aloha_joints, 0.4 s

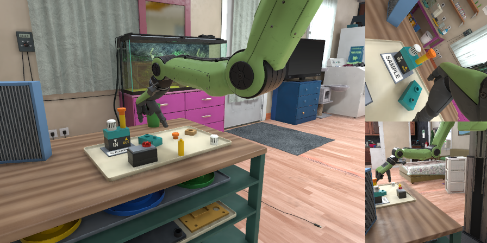R joints 21 7 75 -55 -19, 622 -245 93, 9 -30 -95, 98 22 3, 69, tips 15 -12 123, 15 101 125, 6 44 74, -10 40 66. Torso joints 766. Base. Camera -20 213 302, 70 -66 -26, -69 -73 -1
[0.374, 0.119, 1.311, -0.958, -0.328, 0.72, 0.015, -0.012, 0.123, 0.015, 0.101, 0.125, 0.006, 0.044, 0.074, -0.010, 0.040, 0.066, 0.766, 0.000, 0.000, 0.000]

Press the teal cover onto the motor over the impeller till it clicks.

[0.469, 0.118, 1.095, -0.876, -0.273, 0.72, 0.015, -0.011, 0.124, 0.015, 0.105, 0.123, 0.006, 0.044, 0.074, -0.010, 0.040, 0.066, 0.766, 0.000, 0.000, 0.000]
